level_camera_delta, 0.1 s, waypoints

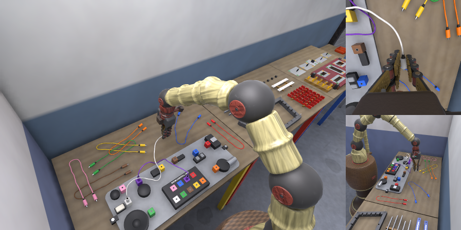R 6 819 690, -2 99 12, -56 -11 82, 13. Base. Camera 1755, 4 70 71, 100 -6 0

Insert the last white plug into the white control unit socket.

R496492482501562514498 B501500500
